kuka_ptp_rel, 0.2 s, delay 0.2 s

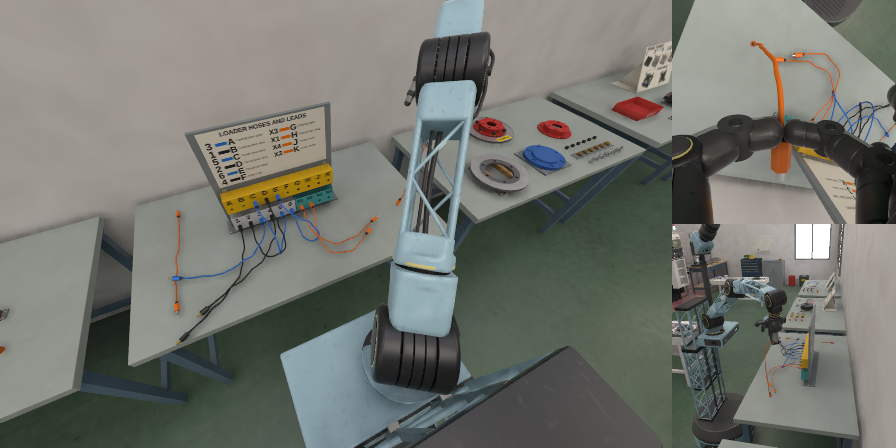R joints 33 47 -17 45 17 109 -163, 668 -459 496, -18 30 -94, -46 82 35, 0, tips 0 -13 158, 30 95 176, 0 9 161, -30 94 177. Torso joints 619. Base. Camera 9 171 914, 57 -25 -78, -41 -91 0

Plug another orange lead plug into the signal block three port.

PTP_REL {A1 -0.55, A2 1.21, A3 1.16, A4 2.21, A5 -0.39, A6 -3.12, A7 0.68}
GRIP(0.2)
